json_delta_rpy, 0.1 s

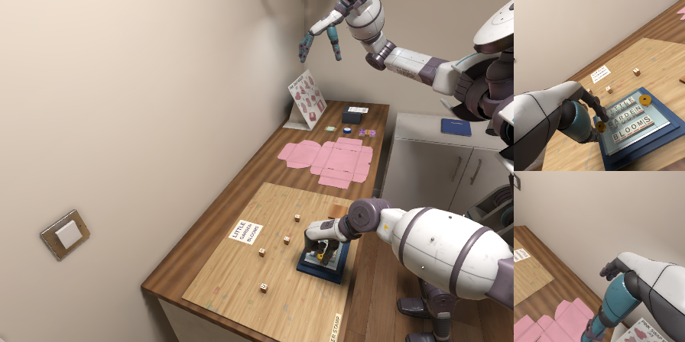R 619 -311 1375, 0 0 -100, 100 0 0, 119, tips 21 -14 152, 30 130 154, 6 130 155. L 602 335 939, 0 0 -100, -97 26 0, 0, tips 5 -44 153, 39 -70 155, 9 -55 88. Base. Camera 642 915 1644, 19 -81 -56, -98 -18 -8

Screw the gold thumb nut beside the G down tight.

{"left": {"grip": 0.03, "thumb": {"thumb_x": 4.0, "thumb_y": 4.0, "thumb_z": -0.1}, "index": {"index_x": -3.1, "index_y": -3.7, "index_z": -0.1}}}
